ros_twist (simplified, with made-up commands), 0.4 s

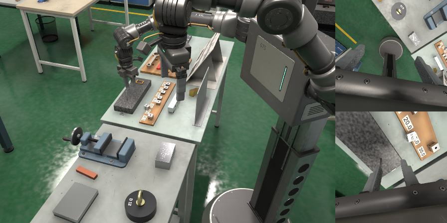R 534 -555 989, -6 9 -99, -49 86 11, 41. L 566 126 1443, 0 0 -100, 0 -100 0, 110. Base. Camera 824 780 1914, -27 -73 -63, -94 35 1

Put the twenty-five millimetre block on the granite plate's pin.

right_twist: {linear: {x: -0.048, y: 0.040, z: -0.014}, angular: {x: 0.13, y: 0.35, z: -1.08}}
right_gripper: {position: 0.041}
left_twist: {linear: {x: 0.000, y: 0.000, z: 0.000}, angular: {x: 0.00, y: 0.00, z: 0.00}}
left_gripper: {position: 0.110}
cmd_vel: {linear: {x: 0.000, y: 0.000}, angular: {z: 0.000}}
